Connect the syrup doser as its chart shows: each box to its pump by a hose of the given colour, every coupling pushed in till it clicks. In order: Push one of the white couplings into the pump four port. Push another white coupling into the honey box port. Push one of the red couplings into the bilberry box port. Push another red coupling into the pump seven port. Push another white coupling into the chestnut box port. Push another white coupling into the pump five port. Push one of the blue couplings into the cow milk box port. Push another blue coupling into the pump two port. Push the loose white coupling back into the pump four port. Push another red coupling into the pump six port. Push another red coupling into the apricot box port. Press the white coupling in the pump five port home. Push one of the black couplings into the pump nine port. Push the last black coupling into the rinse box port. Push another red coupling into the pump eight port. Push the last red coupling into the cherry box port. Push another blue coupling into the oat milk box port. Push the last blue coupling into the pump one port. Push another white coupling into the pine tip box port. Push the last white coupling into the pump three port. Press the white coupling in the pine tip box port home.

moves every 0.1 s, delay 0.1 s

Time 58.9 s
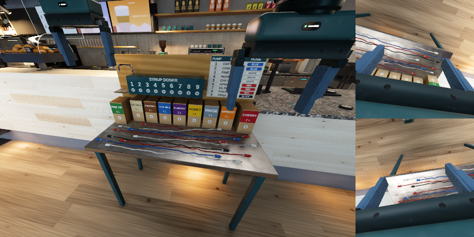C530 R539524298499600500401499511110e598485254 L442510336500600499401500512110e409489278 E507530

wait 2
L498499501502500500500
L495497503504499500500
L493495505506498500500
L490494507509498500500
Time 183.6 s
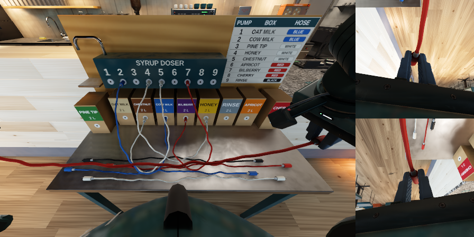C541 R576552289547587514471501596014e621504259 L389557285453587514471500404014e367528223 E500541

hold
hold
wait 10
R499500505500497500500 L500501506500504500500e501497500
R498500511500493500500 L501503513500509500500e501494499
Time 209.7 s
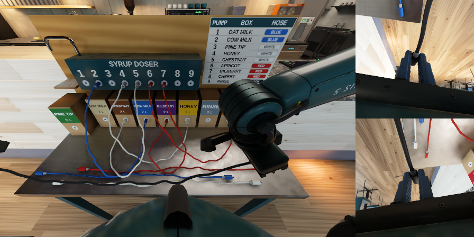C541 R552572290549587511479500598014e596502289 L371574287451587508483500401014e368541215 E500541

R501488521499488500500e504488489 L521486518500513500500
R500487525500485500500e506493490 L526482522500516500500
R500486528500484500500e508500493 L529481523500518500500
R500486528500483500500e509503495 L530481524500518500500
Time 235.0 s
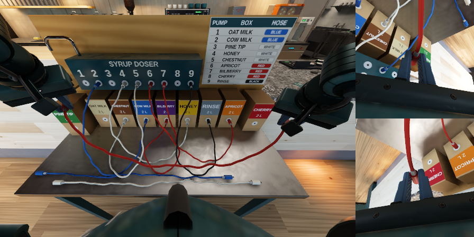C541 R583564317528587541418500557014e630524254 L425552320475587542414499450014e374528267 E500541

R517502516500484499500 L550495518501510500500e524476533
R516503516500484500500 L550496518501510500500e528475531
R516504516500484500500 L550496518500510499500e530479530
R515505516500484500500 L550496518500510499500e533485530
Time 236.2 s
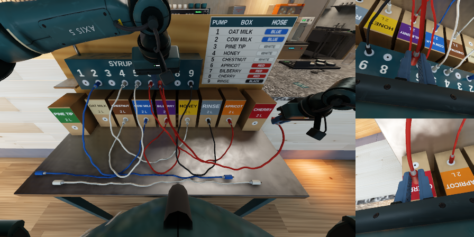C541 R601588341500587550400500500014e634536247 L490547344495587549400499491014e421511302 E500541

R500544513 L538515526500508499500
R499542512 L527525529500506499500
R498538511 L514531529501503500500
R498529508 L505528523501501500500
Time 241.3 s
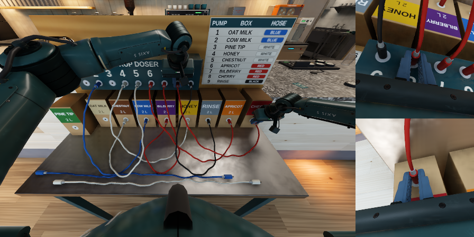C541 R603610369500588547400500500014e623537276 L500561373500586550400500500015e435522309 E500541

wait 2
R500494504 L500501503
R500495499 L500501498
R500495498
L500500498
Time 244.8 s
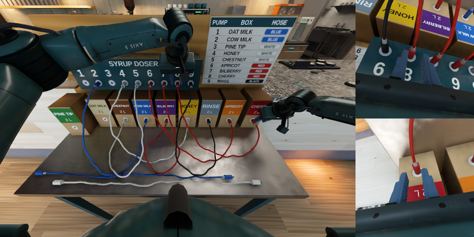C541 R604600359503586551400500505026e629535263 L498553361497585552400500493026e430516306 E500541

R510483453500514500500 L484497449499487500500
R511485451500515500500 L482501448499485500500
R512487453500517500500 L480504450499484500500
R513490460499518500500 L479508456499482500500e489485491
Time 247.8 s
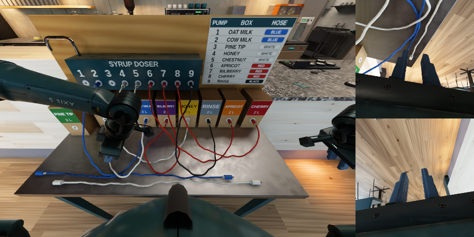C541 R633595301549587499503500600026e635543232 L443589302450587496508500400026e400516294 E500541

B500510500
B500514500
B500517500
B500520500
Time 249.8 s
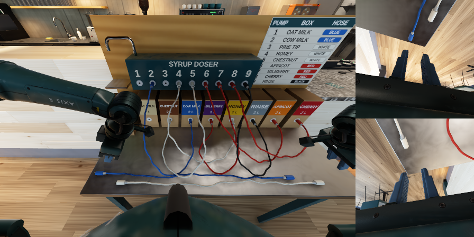C541 R633595301550587499503500600026e635543232 L443589302450587496508500400026e401516294 E500541

B499528500
B500525500
B500522500
B500518500
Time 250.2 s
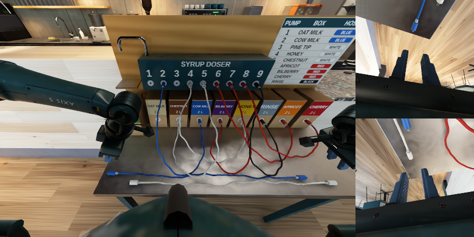C541 R633595301550587499503500600026e635543232 L443589302450587496508500400026e401516293 E500541

B500514500
B500511500
B500508500
hold
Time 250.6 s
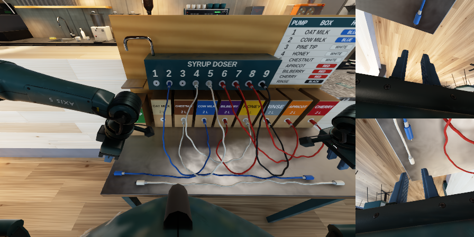C541 R633595301550587499503500600026e635543232 L443589302450587496508500400026e401516294 E500541

hold
hold
hold
hold
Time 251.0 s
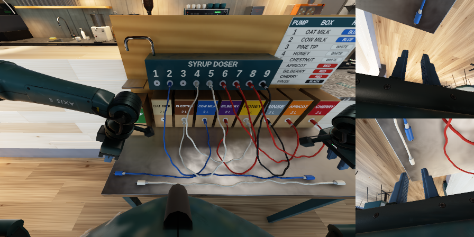C541 R633595301549587499503500600026e635543233 L443589302450587496508500400026e401516294 E500541

R499508500 L499510500
R499517500 L499521501
R498525501 L498532501
R497530501 L497539502
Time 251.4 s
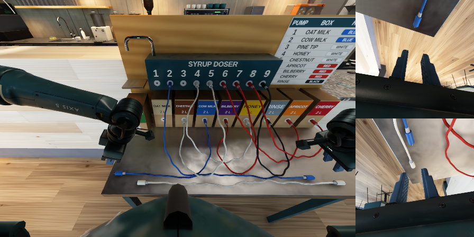C541 R633601301550587498503500600026e635543234 L443597302450587496508500400026e401521296 E500541

R497532500 L497541502
R497529500 L497539501
R498523500500501500500 L498531500
R498515500 L499521500
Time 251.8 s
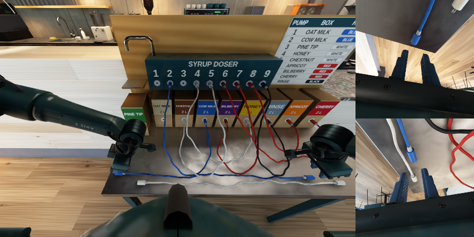C541 R632614301550587498504501600026e635543238 L441614302450587496508500400026e403530299 E500541

R499508500 L499510501e503502502
hold
hold
hold
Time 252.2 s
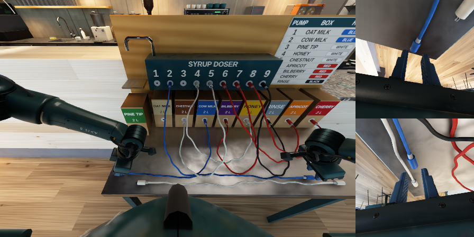C541 R631616301550587498504500600026e635543239 L441616303450587496508500400026e404531300 E500541

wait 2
R498508501501497500500 L499505500500504500500
R497516503501495500500 L498509500500507500500
R498515505500496500500 L498513499500506500500
R499512506 L498515500500505500500
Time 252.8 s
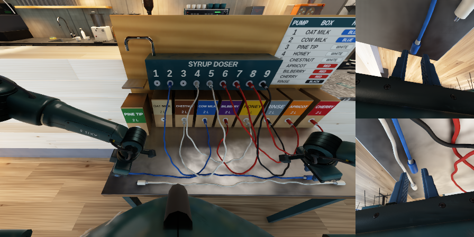C541 R631620302550587501499500600026e635543241 L441619303450587499502500400026e404533300 E500541

R500511504 L499516500
R500510502 L500514500500501500500
R500506501 L500508500
L500503500
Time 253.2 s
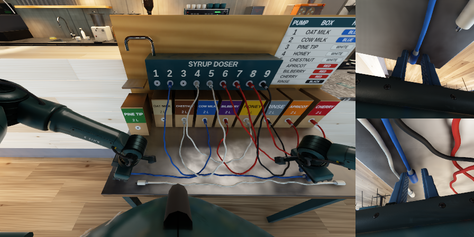C541 R630625304550587501499500600026e634543244 L440625303450586501498500400025e405536301 E500541

hold
R500501500500500500474 L500503500500500499475
hold
hold
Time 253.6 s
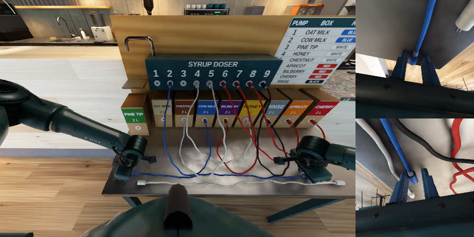C541 R630625304550587501499499600021e634543244 L440625302450587500498499400020e405536301 E500541

hold
hold
hold
R504491497 L503493501
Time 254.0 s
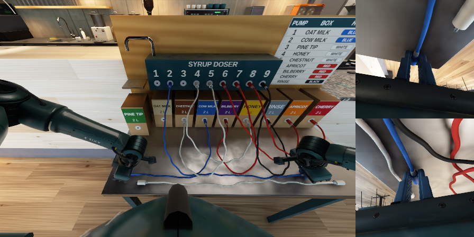C541 R630625304550587501499499600014e634543244 L440625302450587500498499400015e405536301 E500541

R507480494 L506483498
R510470488 L510472489
R514465480 L513466483
R515467471 L516466475
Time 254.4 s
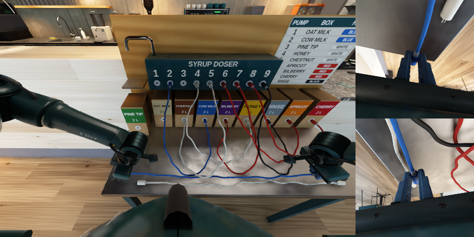C541 R635613298549587501498499600014e635544231 L445614298451587501498500400014e406530301 E500541

R515471465e493510449 L516469469
R514470465e490512451 L516468472499501500500e515481503
R512467469499499500500e489509457 L515463478499502500500e514477501
R507462483499495500500e492505475 L514459488499504500500e511473497
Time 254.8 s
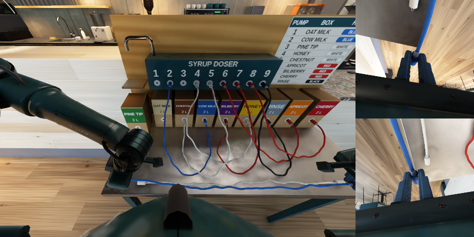C541 R641599284549587502497499600014e631548210 L451599286451587502496500400014e411522302 E500541

R501456500499492499500e498503492 L512456498499506500500
R497457511499492500500e503500509 L509457506500508500500e501470489
R496460517500492500500e506494516 L506461511500509500500e500467485
R497470515500493500500e505491514 L504471511500508500500e499474486
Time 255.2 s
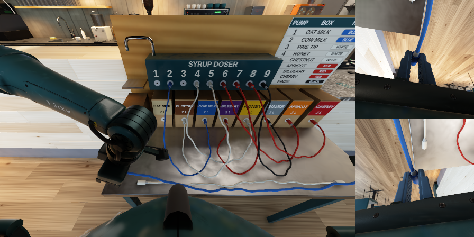C541 R640580286549587508485500599014e631548211 L455581288451587508485500401014e412508297 E500541

R497480510500495500500e504493509 L503480509500505500500
R498490505 L501489505500503501500
hold
L501500501500500500500
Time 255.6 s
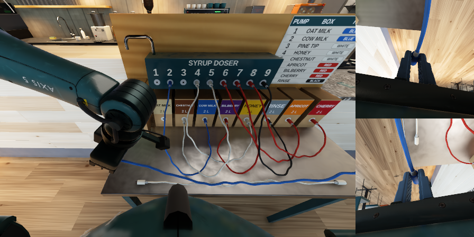C541 R639574289549587510480500598014e632545214 L456574290451587510479500402014e412504294 E500541

hold
R500500500 L500501500
hold
hold
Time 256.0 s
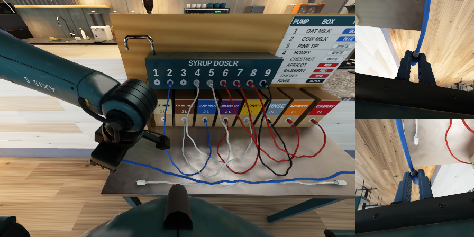C541 R639574289549587510480500598014e632545214 L456574290452587510480500402014e412504294 E500541

hold
hold
R493496504500497500500 L499495506500504500500e500490496
R485492509500494500500e503499510 L499490512500509500500e498483490
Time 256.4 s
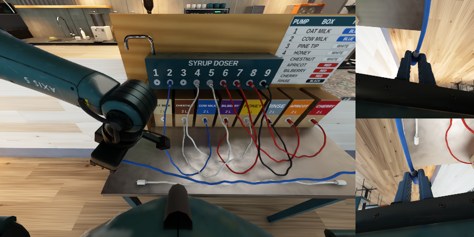C541 R638574289549587511479500598014e633545214 L456574291452587511477499403014e412503294 E500541

R477487514500490500500 L499486517500513500500e493488489
R472484518500488500500 L499482522500516500500
R468482520500487500500 L498480525501518500500
R466481521500486500500 L498481524501519500500e488494487
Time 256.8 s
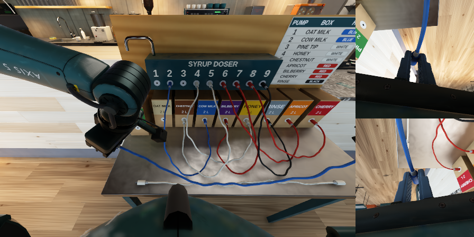C541 R626567297546587519462500593014e634543223 L456567300456587522455500411014e407500289 E500541

R465481521500485500500 L499482524500519501500e491489485
R465482520500485501500 L501484524500518501500e490495489
R464484521500486501500 L502489523500518500500e489502494
R463484522500486500500 L502493522500519500500
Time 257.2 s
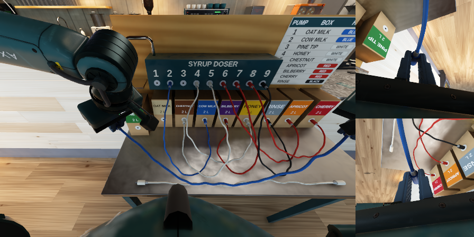C541 R611559306541587529442500582014e635539238 L456561311463587533432499427014e403498284 E500541

R463486521500486500500 L503497521501519500500
R463487521500487500500 L505501520501518500500
R462489521500487501500 L506505520500518500500
R462490521500487501500 L506508519500519500500
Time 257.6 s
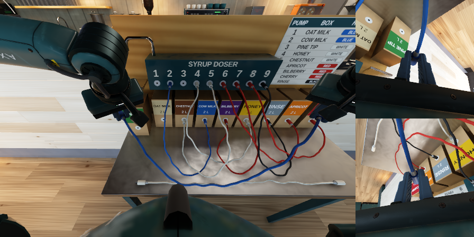C541 R594553315534587537427500568014e632533254 L458561320474587542414499449014e399503284 E500541

R462491521500488500500e487486534 L507509518501519500500
R461493521500488500500e485485533 L507509518501518500500e493517504
R461494521500489500500e483485531 L507511519500518500500e492517504
R461495520500489500500e482483528 L508514520500518500500
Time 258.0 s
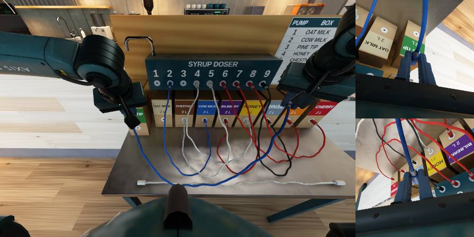C541 R577550324527587542416501554014e625527269 L461565328487587548403500475015e395509286 E500541

R460495520501489501500e480483526 L510524521500518500500
R460496520501489501500e479487526 L511535522500516500500
R460497521500489500500e477490527 L511543522501511500500
R461497521500489500500e476492526 L512548519501506500500
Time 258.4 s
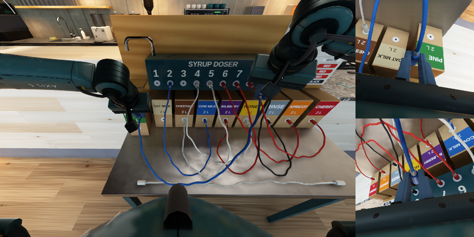C541 R559548333520587546408500540014e615520281 L466579338499587549400500498015e396517290 E500541

R461496520500489501500e475493524 L511550516
R461495520500489501500e474494523 L511550514500501499500
R460496520500489500500e473494522 L511549514
R460496520501489500500 L511546514
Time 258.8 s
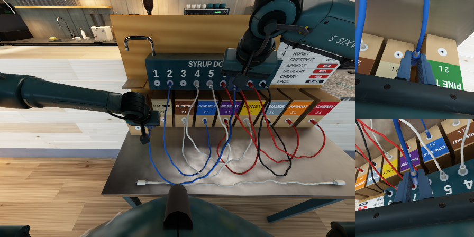C541 R542546342512587548403500524014e604517292 L471601345500587549400500501015e403528298 E500541

R461496520501489500500 L513534513
R461496519500489500500 L516522513
R463496518500490500500 L518512513
R467497516500491501500 L519507513
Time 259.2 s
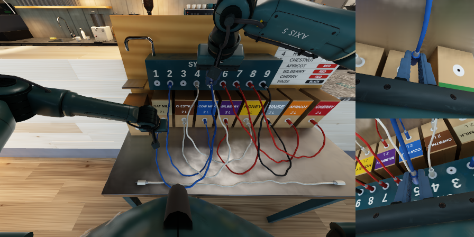C541 R525545350505587549400501508014e591516299 L477612351500587550400500500015e411535304 E500541

R476497512500493501500 L518504512
R484498508501495500500 L516503510
R492499504 L509501506
hold
